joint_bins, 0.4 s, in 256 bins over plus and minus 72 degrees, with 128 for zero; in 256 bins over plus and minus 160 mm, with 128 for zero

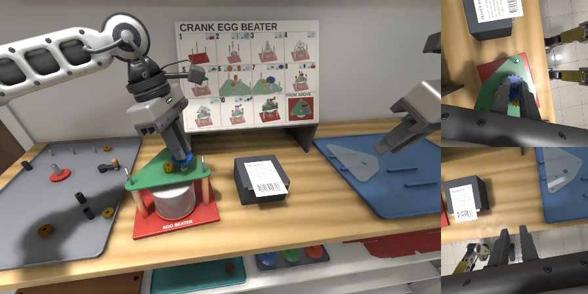R joints 111 78 -82 125 -82 95 39, 376 -297 228, 34 6 -94, 18 -98 0, 18. L joints 97 34 -82 96 -70 88 -42, 434 71 180, -8 -29 -95, -96 28 0, 16. Torso joints 382. Base. Camera 127 -2 419, 80 -2 -60, -2 -100 0

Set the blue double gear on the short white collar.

128 128 128 128 128 128 128 42 127 128 127 129 127 127 128 1 128 128 128 128
